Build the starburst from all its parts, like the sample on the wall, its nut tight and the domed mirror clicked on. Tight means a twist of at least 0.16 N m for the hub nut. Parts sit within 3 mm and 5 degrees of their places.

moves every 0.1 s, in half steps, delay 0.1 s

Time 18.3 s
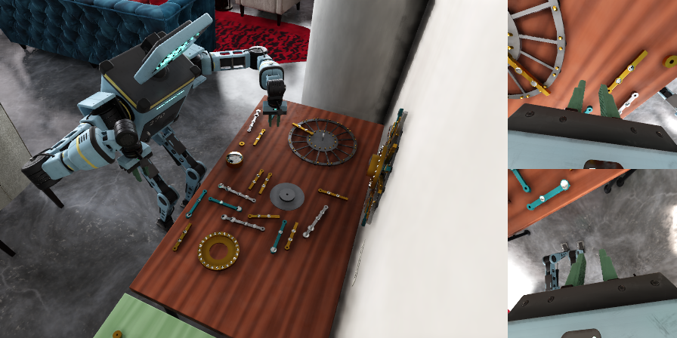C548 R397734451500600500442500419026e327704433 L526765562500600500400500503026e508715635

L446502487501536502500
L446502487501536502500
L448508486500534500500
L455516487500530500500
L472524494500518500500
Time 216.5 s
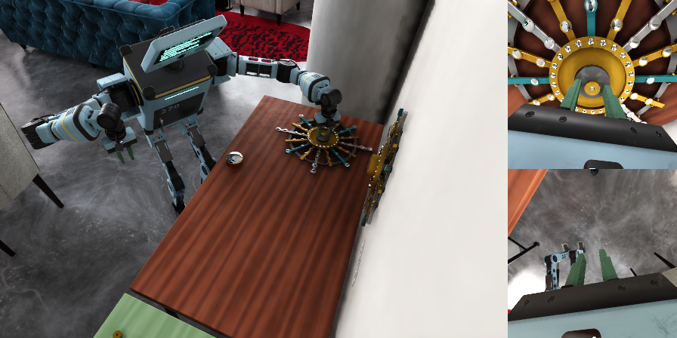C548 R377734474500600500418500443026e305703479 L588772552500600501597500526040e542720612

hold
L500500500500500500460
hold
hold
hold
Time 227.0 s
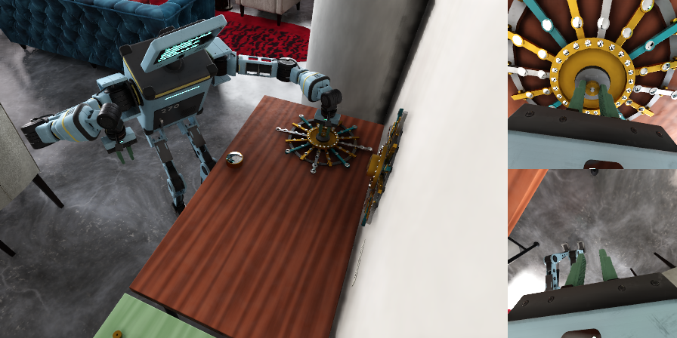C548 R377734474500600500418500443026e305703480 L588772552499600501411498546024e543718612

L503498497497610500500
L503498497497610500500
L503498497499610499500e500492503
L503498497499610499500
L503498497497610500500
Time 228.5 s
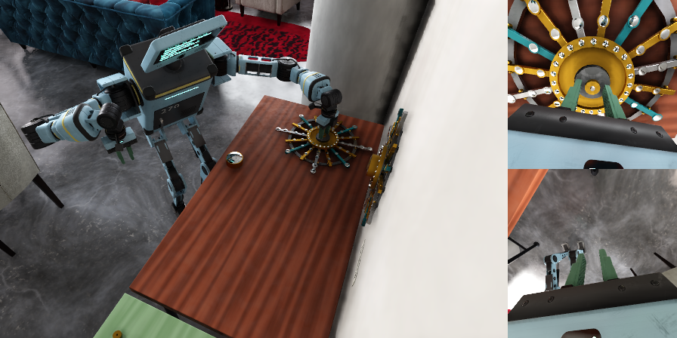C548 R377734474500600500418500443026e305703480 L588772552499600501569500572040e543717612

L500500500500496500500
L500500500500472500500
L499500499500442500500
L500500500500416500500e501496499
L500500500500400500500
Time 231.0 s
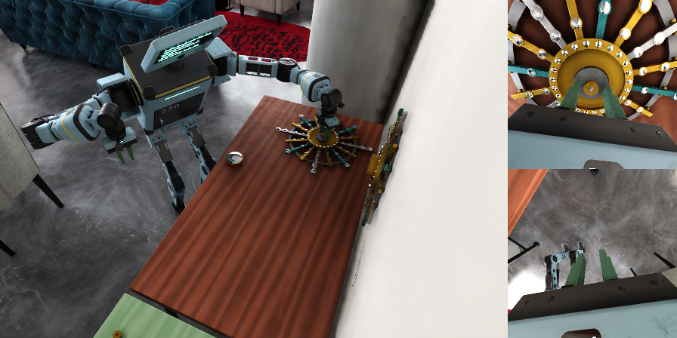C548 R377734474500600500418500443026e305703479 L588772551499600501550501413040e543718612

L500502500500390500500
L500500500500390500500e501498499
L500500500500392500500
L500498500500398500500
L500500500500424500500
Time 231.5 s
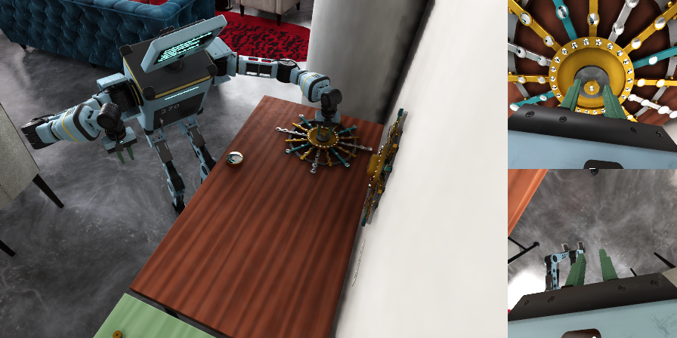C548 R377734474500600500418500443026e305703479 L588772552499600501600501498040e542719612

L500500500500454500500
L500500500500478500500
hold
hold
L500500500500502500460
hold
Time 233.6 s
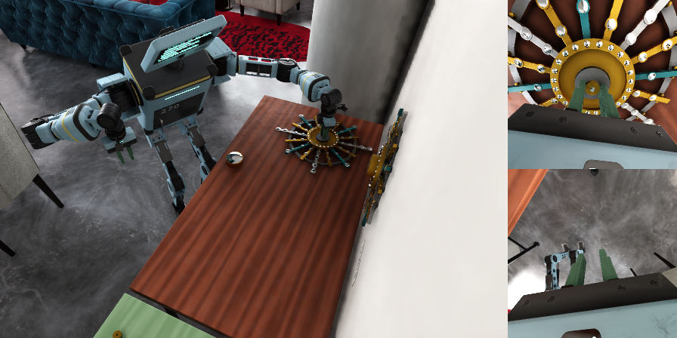C548 R377734474500600500418500443026e305703479 L588772552499600501503501400025e542719612

L503500497499610499500
L503500497499610499500
L503500497499610499500
L503500497499612499500e500492503
L503500497497610500500
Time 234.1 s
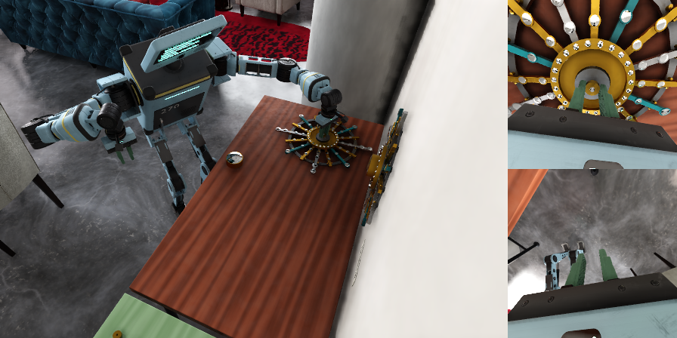C548 R377734474500600500418500443026e305703479 L588772552499600501416500446024e543718612

L503500497497610500500
L503500497499610499500
L503500497499610499500
L503498497499610499500
L503498497499610499500e501494499
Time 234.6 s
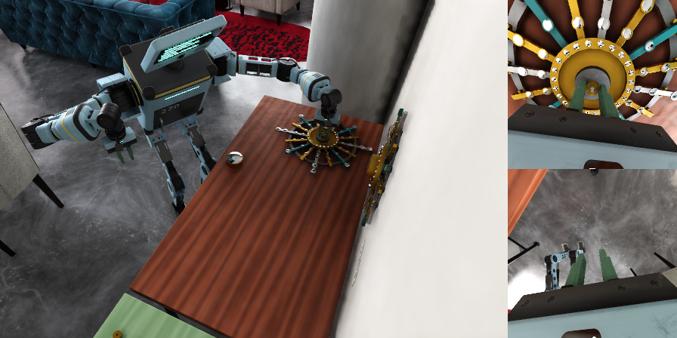C548 R377734474500600500418500443026e305703479 L588772552499600501411499545024e543718612

L503498497499610499500
L503498497499610499500
L503498497499610499500
L503498497497610500500e501496499
L503498497497612500500
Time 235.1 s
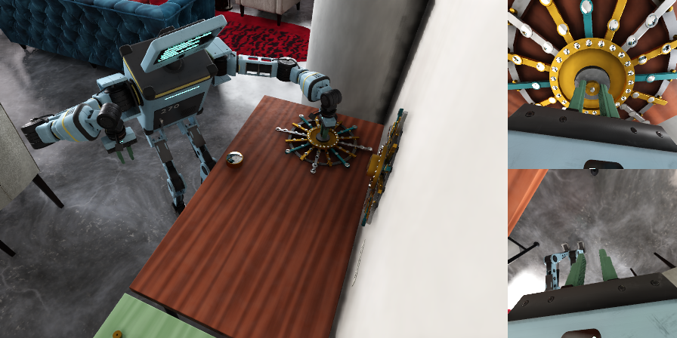C548 R377734474500600500418500443026e305703480 L588772552499600501492499600024e543718612

L503498497499606499500
L503498497499578499500
L504498496499546499500
L504498496499522499500
hold
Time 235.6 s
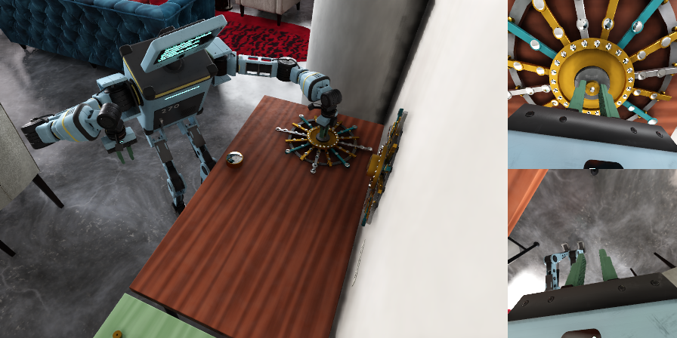C548 R377734474500600500418500443026e305703480 L588772552499600501566500575024e543718612

hold
L503498497499500499516
hold
hold
hold
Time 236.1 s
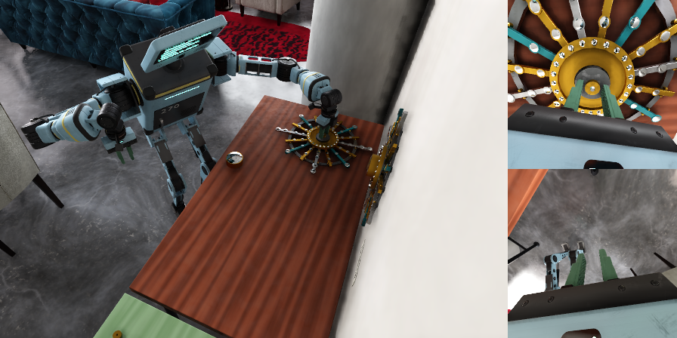C548 R377734474500600500418500443026e305703480 L588772552499600501568500573040e543717612

L500500500500496500500
L500500500500474500500e501494499
L500500500500448500500
L500500500500424500500
L500500500500408500500
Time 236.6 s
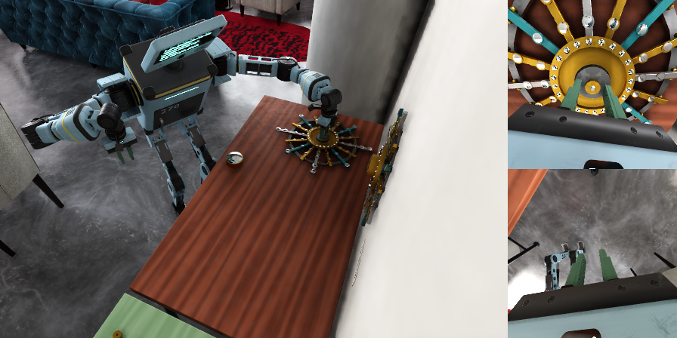C548 R377734474500600500418500443026e305703480 L588772552499600501552500585040e543717612

L500500500500402500500e500498500
L500500500500398500500
L500500500500398500500
L500502500500398500500
L500500500500400500500e501500499
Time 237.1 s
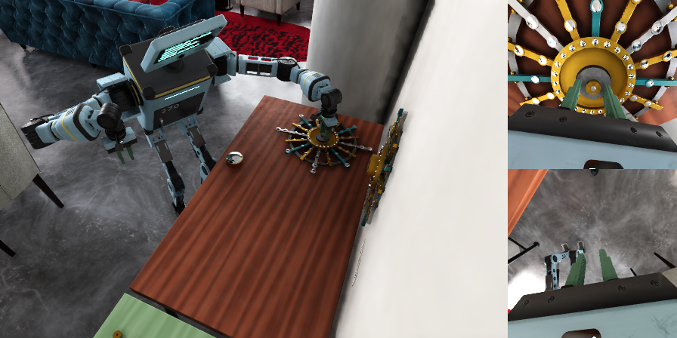C548 R377734474500600500418500443026e305703480 L588772552499600501463499593040e543717612

L499500499500400500500
L500498500500400500500
L500500500500398500500e501496499
L500500500500398500500
L500500500500400500500
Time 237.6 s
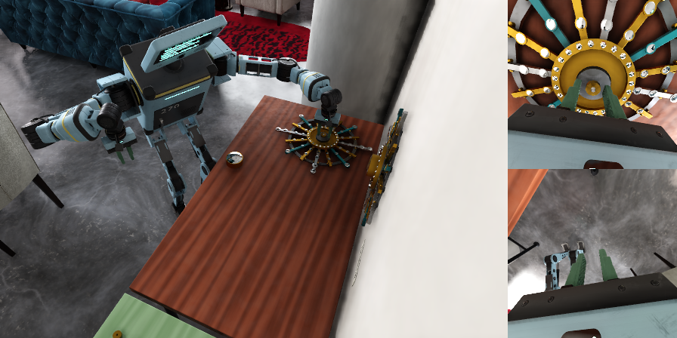C548 R377734474500600500418500443026e305703480 L588772552499600501403499524040e543717612

L500502500500400500500
L500500500500400500500
L500500500499400501500e501498499
L500500500499398501500
L500500500500398500500
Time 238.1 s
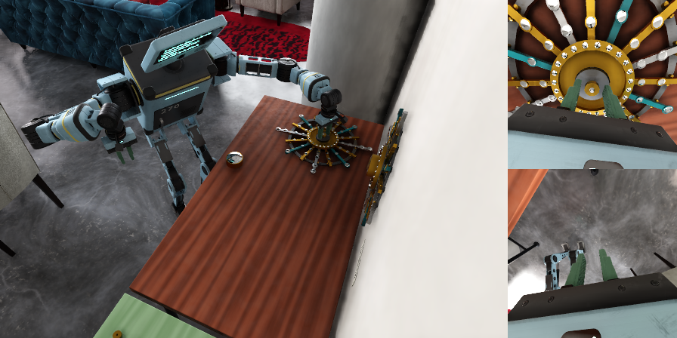C548 R377734474500600500418500443026e305703480 L588772551500600500425500434040e543718612

L500500500501400501500
L500500500501400501500
L500500500500404500500e500496503
L500500500499428499500
L500498500500458500500
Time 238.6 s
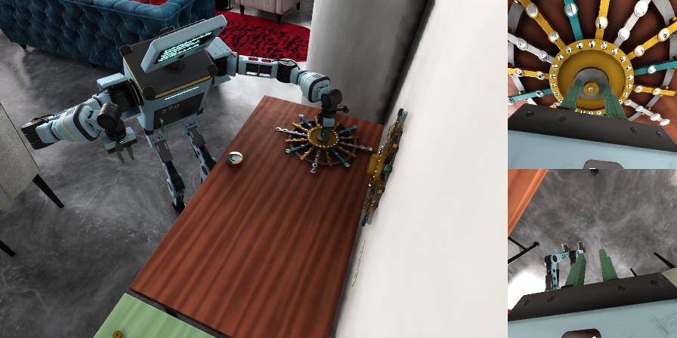C548 R377734474500600500418500443026e305703479 L588772551499600501509501400040e542718612

L500500500500480500500
L500500500500494500500
hold
L500500500500502500460
hold
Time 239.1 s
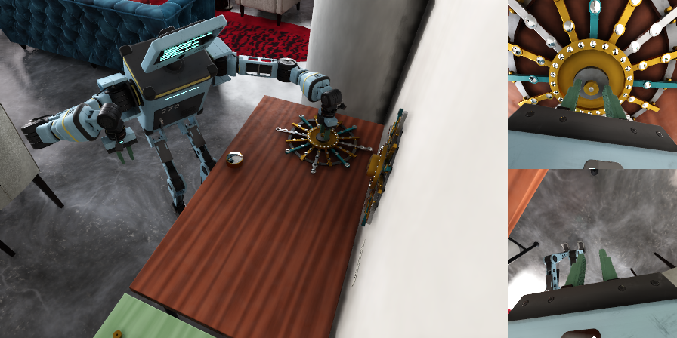C548 R377734474500600500418500443026e305703479 L588772552499600501529501404040e543718612

L500500500500500500500
hold
L500500497500504500500
L500500497500526500500
L500500497499552499500
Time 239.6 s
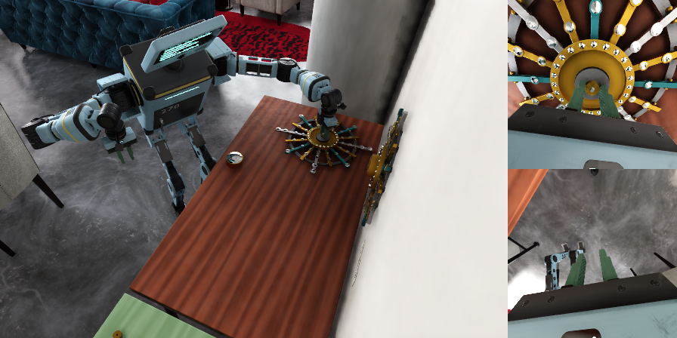C548 R377734474500600500418500443026e305703479 L588772552499600501528501404026e543718612

L500500497497576500500
L500500497499592501500
L500500497500600500500e501492496
L500500497499602499500
L500500497499600499500
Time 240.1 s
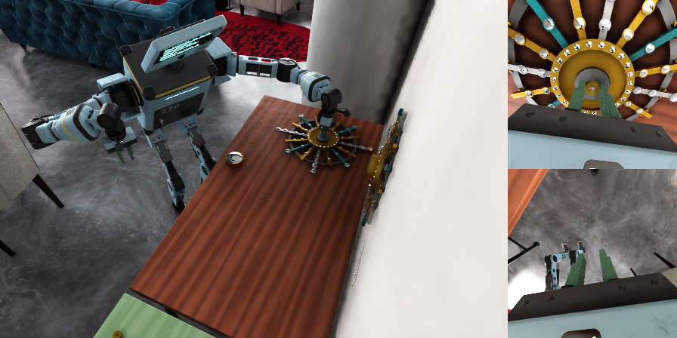C548 R377734474500600500418500443026e305703479 L588772552499600501457500409026e543718612

L501500499500598500500
L501500499500600500500
L501500499500600500500
L501500499499600499500e501494501
L501500499499600499500
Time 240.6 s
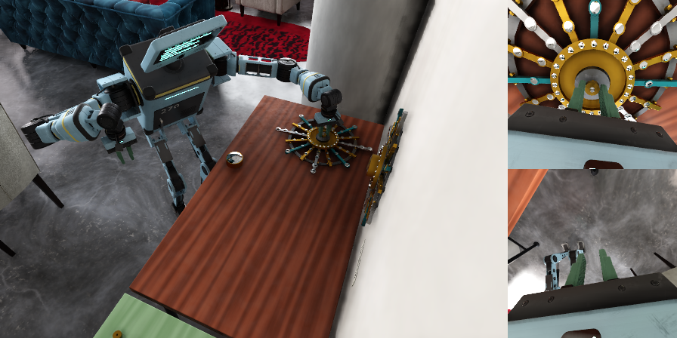C548 R377734474500600500418500443026e305703479 L588772552499600501402499482026e543718612

L503500500499600499500
L503500500500594500500
L503500500500570500500
L504500498499542499500
L504500498499520499500
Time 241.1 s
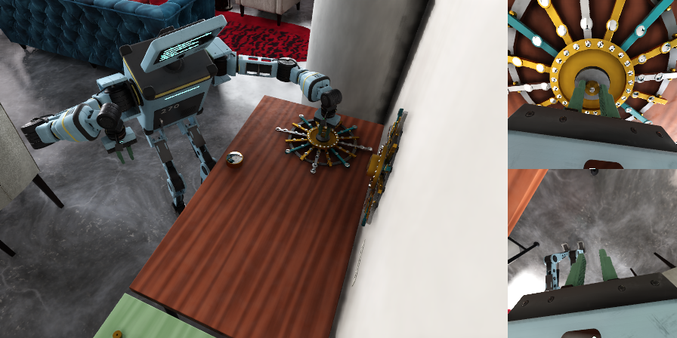C548 R377734474500600500418500443026e305703480 L588772552499600501422498562026e543718612

hold
hold
L504500498499514499500
L504500498499528499500
L504500498499526499500
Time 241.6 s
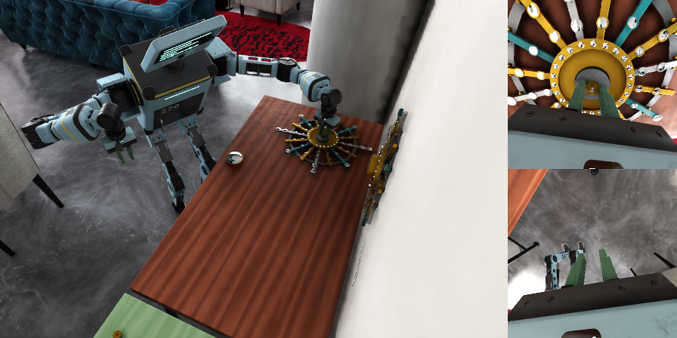C548 R377734474500600500418500443026e305703480 L588772552498600501431498572026e543718612

L504500498500518497500e500492503
L504500498500510497500
hold
hold
L504500498499514499500
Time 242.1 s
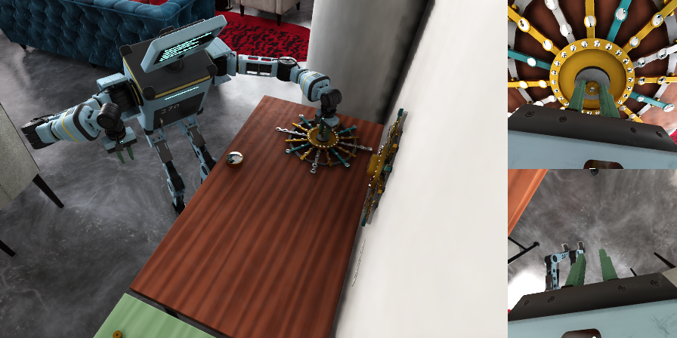C548 R377734474500600500418500443026e305703479 L588772552499600501443499582026e543717612

L504500498499528499500
L504500498499526499500
L503500497500518500500
L503500497500510500500
hold
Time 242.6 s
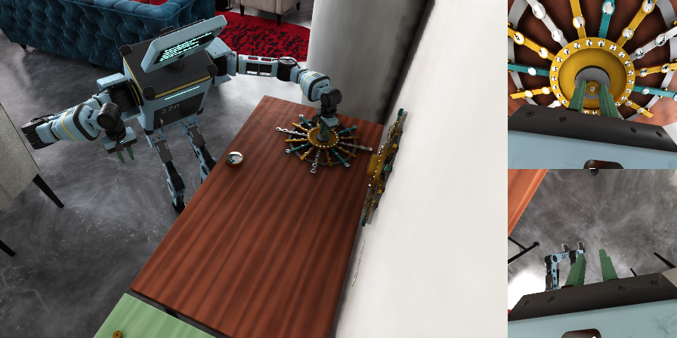C548 R377734474500600500418500443026e305703479 L588772552499600501459498591025e543717612

hold
L503500497499514499500
L503500497499528499500
L503500497499526499500
L503500497499518499500
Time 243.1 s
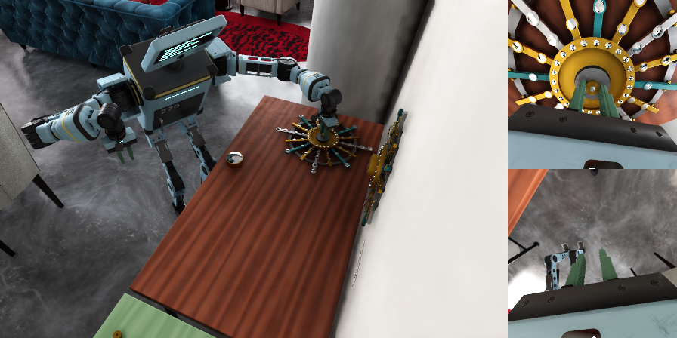C548 R377734474500600500418500443026e305703479 L588772552499600501470499595024e543717612

L503500497499510499500
hold
hold
L501500496499516499500
L501500496499530499500
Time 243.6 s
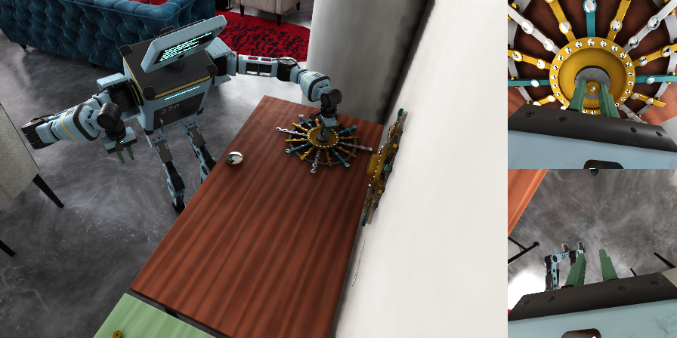C548 R377734474500600500418500443026e305703479 L588772552499600501479499598024e543717612

L501500496499528501500
L503500497499520501500
L503500497499512499500
hold
hold
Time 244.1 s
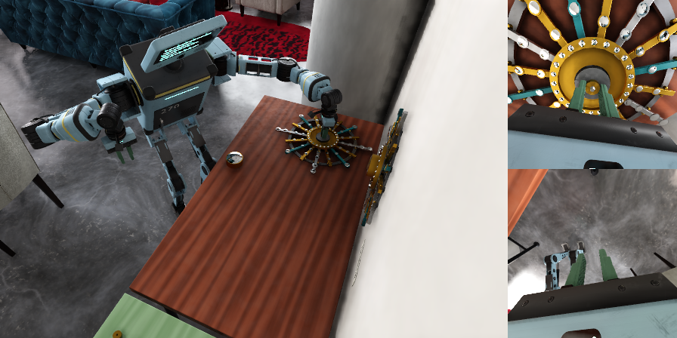C548 R377734474500600500418500443026e305703479 L588772552499600501498499600024e543718612

L501500496499500499516
hold
L501500499
hold
hold
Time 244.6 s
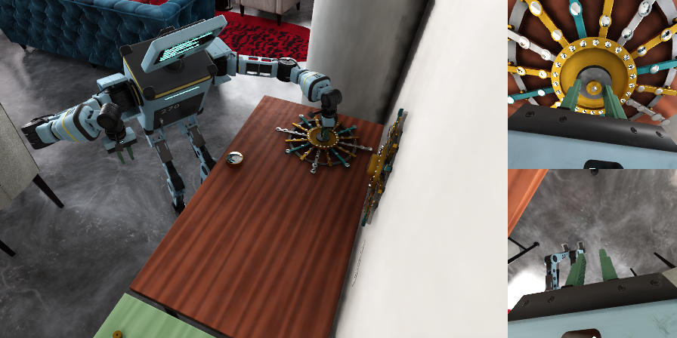C548 R377734474500600500418500443026e305703479 L588772551499600501499499600040e543718612

hold
L500500500
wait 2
L500486500500500500540
L496470499500500500540
L474456492500500500540
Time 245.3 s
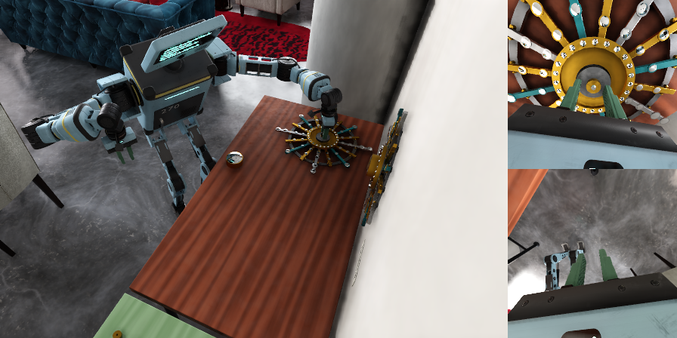C548 R377734474500600500418500443026e305703479 L588770551499600500498500600048e543717612

L449452485500500500540e502476516
L423468477500500500530
L404488470
L396500468
L396502468
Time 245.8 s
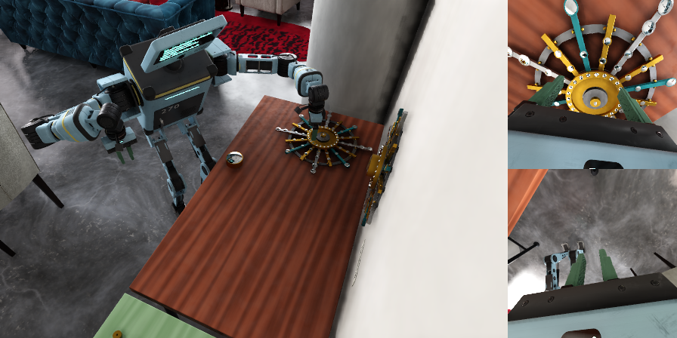C548 R377734474500600500418500443026e305703479 L570762545500600500498500600100e543714616

L396500468
L394500466
L397502466500498500500e499496475
L397502466
L397500466
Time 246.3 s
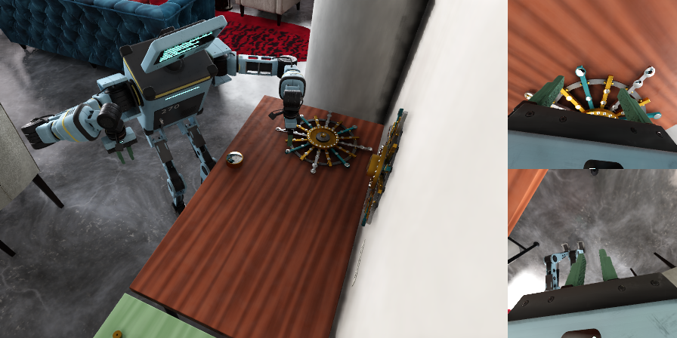C548 R377734474500600500418500443026e305703479 L541762536500600500498500600100e543715612

L396500468
L397500466
L397500466
L396500468499500501500e484500435
L397500469e481498435
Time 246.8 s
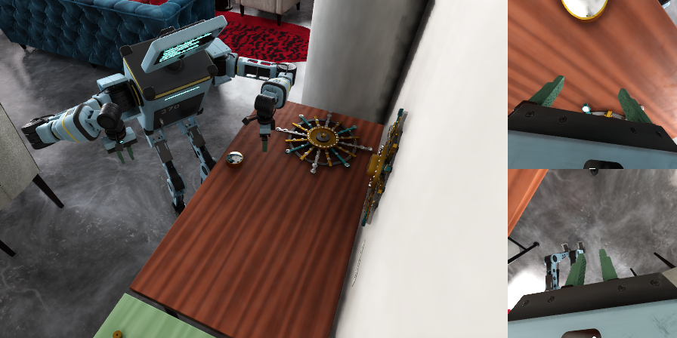C548 R377734474500600500418500443026e305703479 L513762526500600500497500600100e541716598

L399500468e474500426
L400502466500500500500e471502426
L404506468e467504427
L413510473e465506435
L446518485
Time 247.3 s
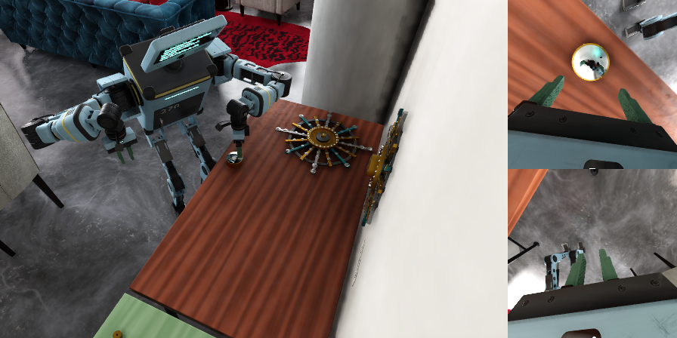C548 R377734474500600500418500443026e305703479 L485763517500600500497500600100e533716578

L477522492
L496516496
hold
L500502500
hold
hold
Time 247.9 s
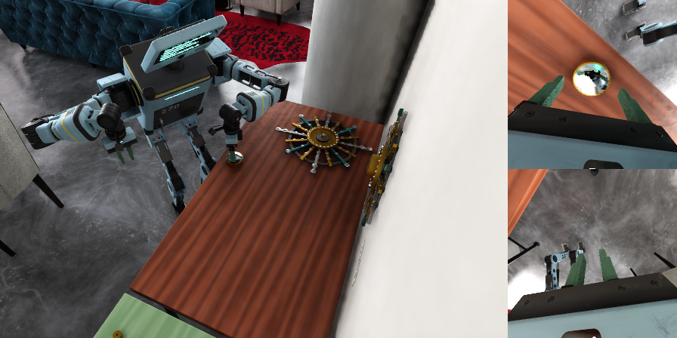C548 R377734474500600500418500443026e305703479 L480766515500600500497500600100e530719572

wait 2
L503512500
L506526500
L504540498
L501546499
L500544497
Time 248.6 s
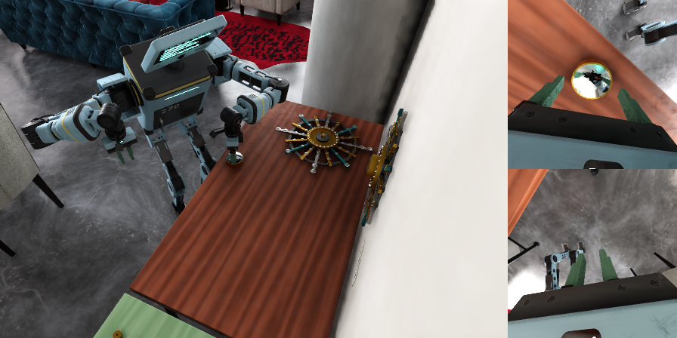C548 R377734474500600500418500443026e305703479 L481772515500600500497500600100e530721573

L501532499
L500518500
L500506500
hold
L500500500499500501460
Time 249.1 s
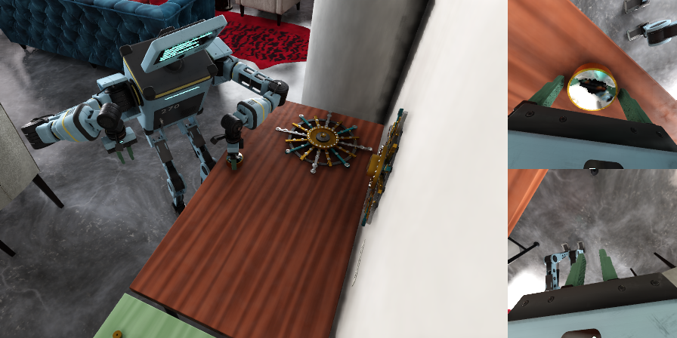C548 R377734474500600500418500443026e305703479 L481779515500600500497500600100e529725574

L500500500499500501460
L500500500500500500460
L500500500500500500460
L500500500500500500490
L500500500500500500490
L500500500500500500490
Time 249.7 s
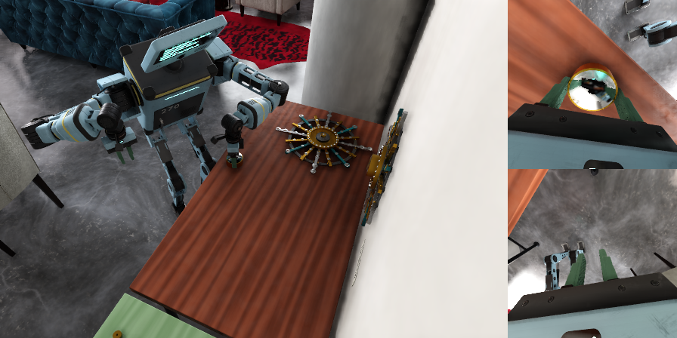C548 R377734474500600500418500443026e305703479 L481779515500600500497500600079e530726574

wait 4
L500488500
L501470501
L503444503
L511426505501500499500e506454500
L541432514
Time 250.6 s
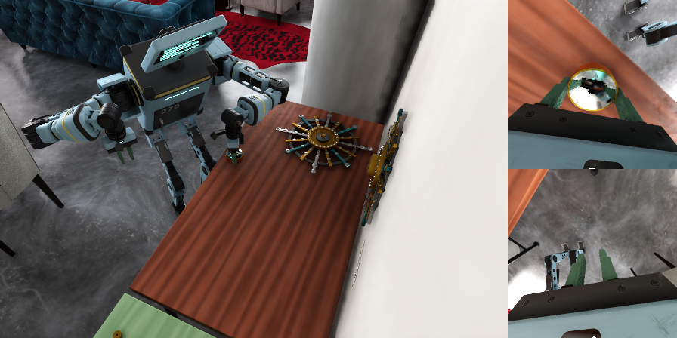C548 R377734474500600500418500443026e305703479 L482770516500600500497500600079e530723574

L569452523
L589476531
L597490531
L599498532
L599500532
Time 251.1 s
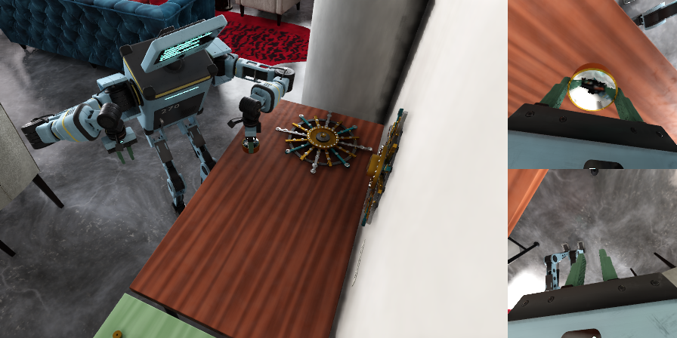C548 R377734474500600500418500443026e305703480 L503761523500600500497500600079e537716587

L597500531e518494566
L597500531e513492559
L597498531e510494556
L597498531e507496551
L599498532e506494544
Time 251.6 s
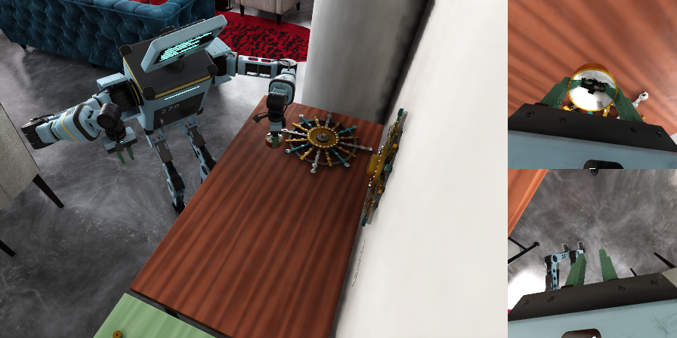C548 R377734474500600500418500443026e305703480 L530762532500600500497500600079e542715605

L599500532e504494537
L599498532
L596498532500500500500
L596500532
L597498531
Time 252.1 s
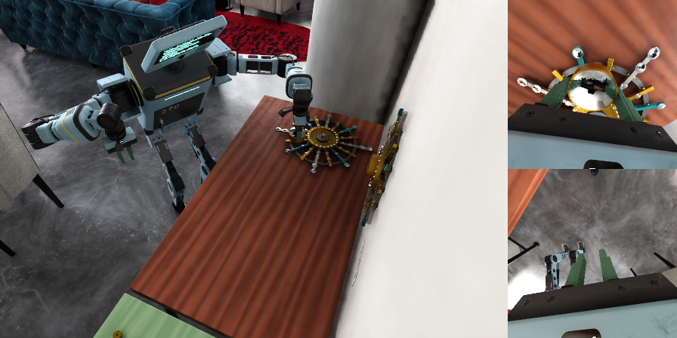C548 R377734474500600500418500443026e305703479 L557762541499600500498500600079e543715615

L597498531501500499500
L596500530
L591502528e500490489
L581504524
L554508515
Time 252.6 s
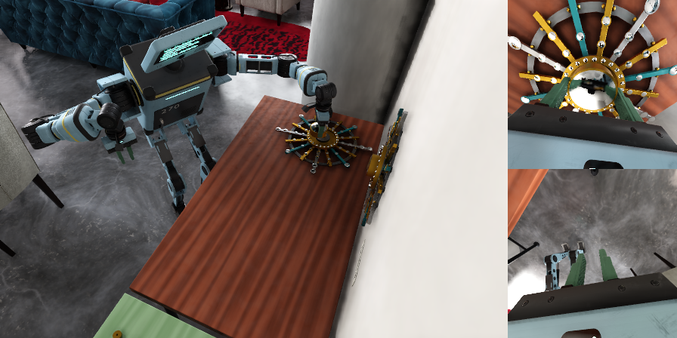C548 R377734474500600500418500443026e305703479 L583762550499600500498500600079e543714615

L526514508
hold
L501502499
hold
hold
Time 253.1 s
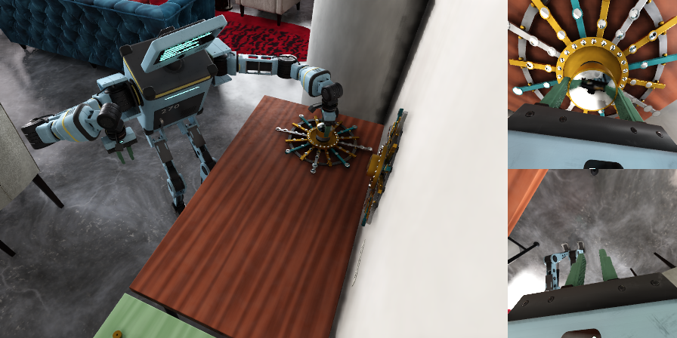C548 R377734474500600500418500443026e305703479 L588764552500600500498500600079e543714613

hold
L499512499501498501500
L499526499
L499530499
L500526500499500501500
L500520500
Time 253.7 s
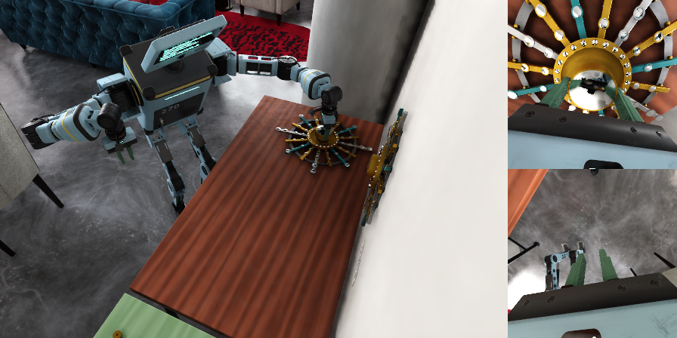C548 R377734474500600500418500443026e305703479 L588769552499600501497499600079e543716612

L500516500
L499514499
L499512499
L499510499
L499510499
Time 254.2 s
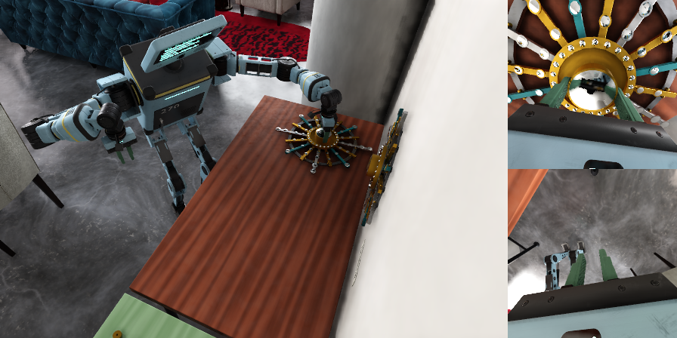C548 R377734474500600500418500443026e305703479 L588773552499600500497500600079e543718613

hold
hold
L499504499
L500498500
L500496500
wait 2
L500496500501502499521
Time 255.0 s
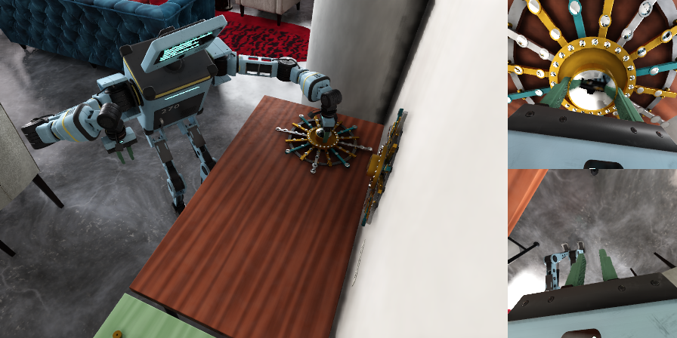C548 R377734474500600500418500443026e305703479 L588773552499600500497500600079e543718613

hold
hold
L500502500501500501500
L500496500
L500484500
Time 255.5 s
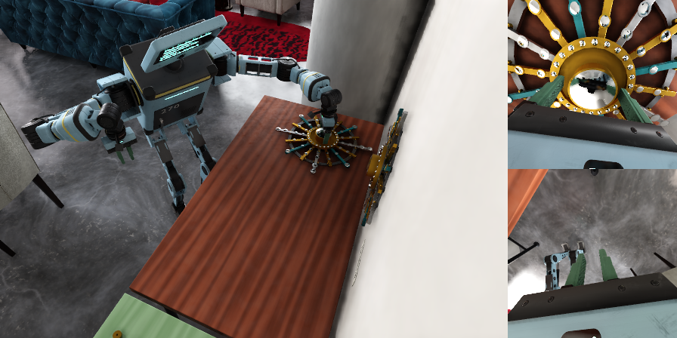C548 R377734474500600500418500443026e305703479 L588772552499600501497499600100e543717612

L499464501
L497442503
L493424504
L485416510e500464514
L474418516500500497500
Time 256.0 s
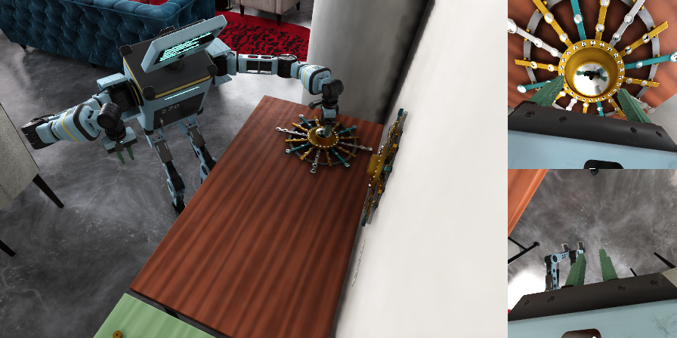C548 R377734474500600500418500443026e305703479 L587758552499600500497500600100e543713613

L465428519
L469446518
L478466512
L487484505
L494494503
